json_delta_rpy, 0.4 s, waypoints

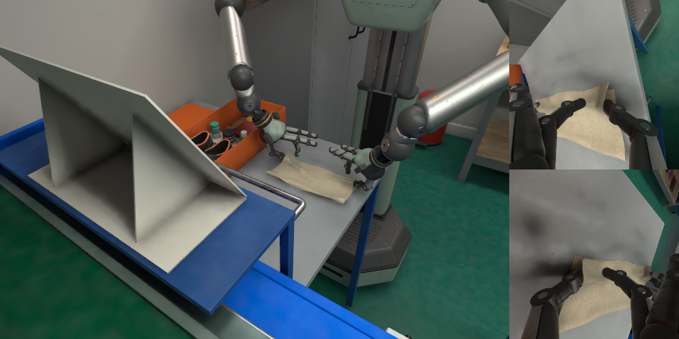R 458 -120 32, -27 50 -82, -33 76 57, 24, tips 0 -22 145, 23 102 129, 0 20 147, -23 102 129. L 456 102 33, -26 -51 -82, 32 76 -57, 24, tips 0 22 145, 23 -97 134, 0 -20 147, -23 -101 130. Base. Camera 1274 372 711, -62 -49 -61, -59 80 -5

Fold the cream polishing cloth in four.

{"right": {"position": {"x": -1.7, "y": -27.1, "z": 3.6}, "rotation": {"roll": -0.1, "pitch": -0.2, "yaw": -0.2}, "grip": 0.23, "thumb": {"thumb_x": 0.0, "thumb_y": -2.4, "thumb_z": 0.0}, "index": {"index_x": 0.0, "index_y": 0.3, "index_z": -0.3}, "middle": {"middle_x": 0.0, "middle_y": 2.6, "middle_z": 0.0}, "ring": {"ring_x": 0.0, "ring_y": -0.3, "ring_z": 0.2}}, "left": {"position": {"x": -2.1, "y": 27.5, "z": 3.6}, "rotation": {"roll": -0.1, "pitch": -0.2, "yaw": 0.0}, "grip": 0.23, "thumb": {"thumb_x": 0.0, "thumb_y": 2.3, "thumb_z": 0.0}, "index": {"index_x": 0.0, "index_y": -4.1, "index_z": -3.6}, "middle": {"middle_x": 0.0, "middle_y": -2.5, "middle_z": 0.0}, "ring": {"ring_x": 0.0, "ring_y": -2.0, "ring_z": -2.0}}}
